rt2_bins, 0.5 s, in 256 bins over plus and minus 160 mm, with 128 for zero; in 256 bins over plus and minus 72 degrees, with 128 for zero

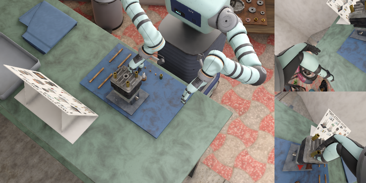R 576 33 244, -1 1 -100, 87 -50 -2, 3, tips 10 28 105, 16 49 106, 5 38 58. L 540 307 286, 0 0 -100, -98 18 0, 81, tips 13 7 104, 17 -86 105, 3 -86 105. Base. Camera 1276 623 1719, -37 -31 -87, -62 79 -2

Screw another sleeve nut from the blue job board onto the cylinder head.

0 128 128 128 128 128 128 233 127 117 130 125 139 130 128 128 128 128 128 128 128 128 128 1 128 128 128 128 128 128 128 128 128 128 128 128
